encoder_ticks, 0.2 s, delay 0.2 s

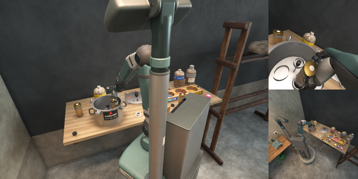R joints 21 5 129 8 19, 509 -147 170, 12 17 -98, 80 -60 0, 48, tips 15 14 124, 25 77 126, 6 77 125. Torso joints 570. Base. Camera -246 491 762, 58 -67 -46, -77 -64 -4
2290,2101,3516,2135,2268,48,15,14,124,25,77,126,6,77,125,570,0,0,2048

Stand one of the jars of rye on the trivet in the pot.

2289,2121,3527,2104,2268,34,16,34,121,23,66,124,6,67,123,571,0,0,2048
